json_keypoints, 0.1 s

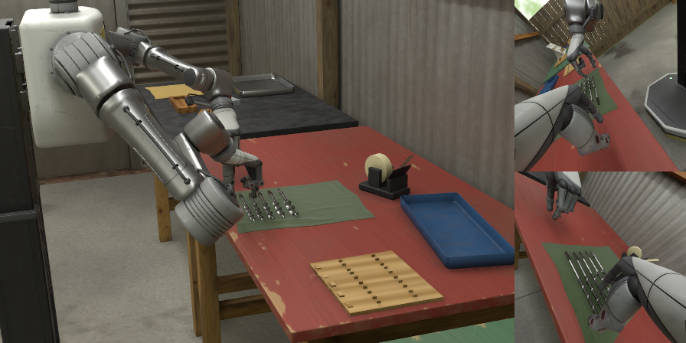R 432 -53 58, 7 1 -100, 86 50 6, 32, tips 13 16 134, 16 82 136, 7 47 80, -11 44 71. L 442 226 69, 0 0 -100, -5 100 0, 12, tips 15 -31 133, 17 -71 134, 7 -46 79, -11 -43 71. Base. Camera 49 -1749 680, 23 92 -31, 97 -25 -4
{"right": {"points": [423.6, -55.1, 177.5, 409.0, -66.5, 56.1, 454.2, -40.2, 59.5], "thumb": [12.9, 16.1, 134.1], "index": [16.3, 82.3, 135.5], "middle": [6.9, 47.1, 80.1], "ring": [-10.7, 43.7, 71.2]}, "left": {"points": [442.7, 225.8, 188.7, 441.6, 241.6, 68.7, 443.1, 210.0, 68.7], "thumb": [15.4, -30.7, 133.4], "index": [16.9, -71.1, 134.5], "middle": [6.7, -46.2, 79.3], "ring": [-11.2, -43.3, 70.6]}, "base": [0.0, 0.0, 0.000]}

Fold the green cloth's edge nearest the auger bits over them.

{"right": {"points": [421.6, -66.5, 176.9, 411.3, -77.6, 55.9, 445.1, -49.9, 58.3], "thumb": [13.9, 23.6, 134.1], "index": [16.3, 77.3, 135.5], "middle": [6.9, 47.1, 80.2], "ring": [-10.7, 43.7, 71.3]}, "left": {"points": [439.8, 208.1, 185.8, 438.9, 226.8, 65.8, 440.1, 189.4, 65.8], "thumb": [14.6, -27.0, 134.2], "index": [16.2, -74.5, 135.2], "middle": [6.6, -46.1, 79.7], "ring": [-11.4, -43.4, 70.9]}, "base": [0.1, -0.2, 0.000]}
